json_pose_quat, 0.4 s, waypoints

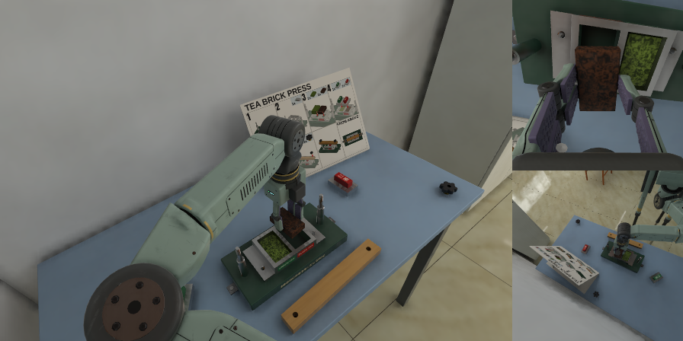R 645 -192 118, 1 0 -100, 2 100 0, 46. Base. Camera 326 114 665, 61 -45 -65, -67 -74 -12
{"arm": {"position": [0.645, -0.192, 0.118], "rotation": [0.005, 0.008, 1.000, -0.001], "gripper": 0.046}, "base": [0.000, 0.000, 0.000]}

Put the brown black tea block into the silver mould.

{"arm": {"position": [0.630, -0.194, 0.105], "rotation": [0.003, 0.074, 0.997, -0.001], "gripper": 0.043}}
